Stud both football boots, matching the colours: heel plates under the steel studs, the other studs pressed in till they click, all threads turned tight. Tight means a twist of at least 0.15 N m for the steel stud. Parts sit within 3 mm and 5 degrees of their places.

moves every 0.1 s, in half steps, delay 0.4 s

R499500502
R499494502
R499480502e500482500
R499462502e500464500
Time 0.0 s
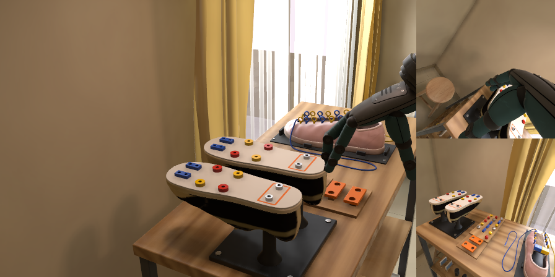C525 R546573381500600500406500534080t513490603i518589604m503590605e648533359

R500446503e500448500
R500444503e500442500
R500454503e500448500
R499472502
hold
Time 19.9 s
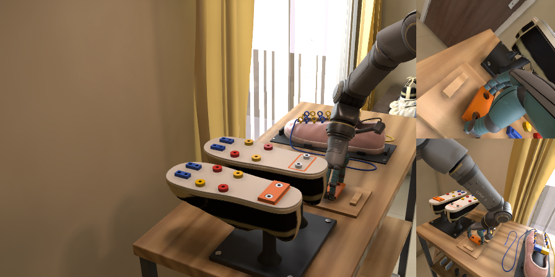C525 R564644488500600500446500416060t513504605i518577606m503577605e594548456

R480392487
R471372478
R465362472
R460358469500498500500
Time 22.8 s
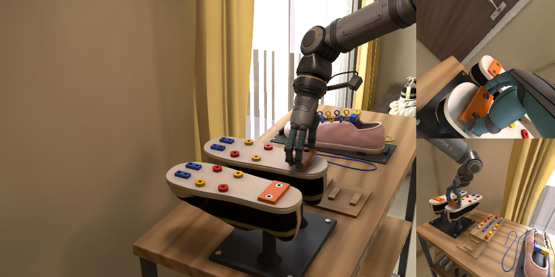C525 R540607459500600500446500416060t513504605i518576606m504577605e603530433

hold
hold
R503504504501498498500
R503502506
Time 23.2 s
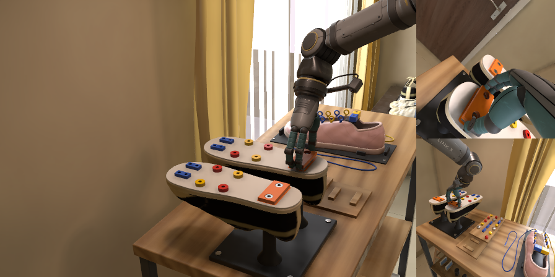C525 R540608458500600500446500416060t514504605i518576606m504577605e603530433

R502502508
R498500508t501531495
R494500506
R494500503
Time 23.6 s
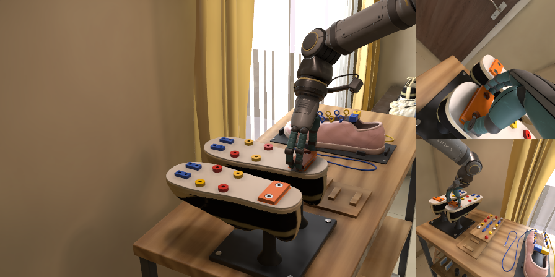C525 R540608458500600500446500416060t514504605i518576606m504577605e603530433

R494500499
R497500496
R500500496
R503500495
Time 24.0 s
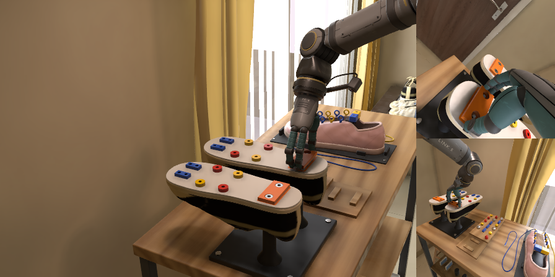C525 R540608459501600500447501415060t514504605i518577606m504577605e602530433

R505500498
hold
R505498503498498499500
R503500506
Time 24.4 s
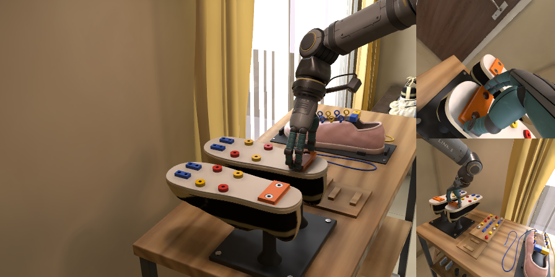C525 R540608459501600500446501416060t514504604i518576606m504577605e602530433

R502502505
R498506504500500500500
R497506501
hold
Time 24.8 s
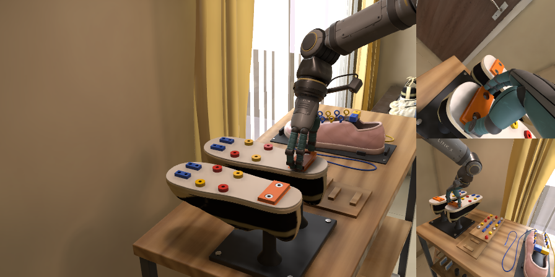C525 R540608458501600500447500415060t512504604i518576606m504577605e603530433

hold
hold
Rt501516499i500490500m500494500
Rt499500500i500500501m500500501
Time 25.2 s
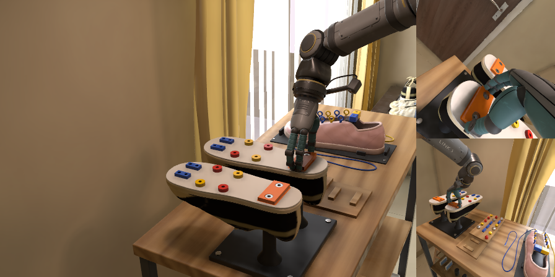C525 R540609459501600500447500415060t512504604i518576606m504577605e602530433

Rt500499500i500501500m500501500
Rt500499500i500502500m500502500
Rt500499500i500502500m500503500
Rt500498500i500503500m500503500
Rt500492500i500506500m500508500
Rt500494500m500509500
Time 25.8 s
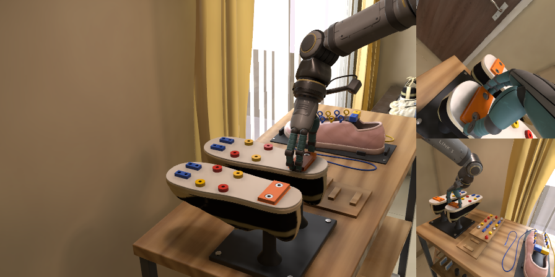C525 R540609459501600500447500415064t512501604i518578606m504578605e602530433

Rt500497500i500501500m500509500
Rm500501500
Rm500497500
Ri500500499m500496500
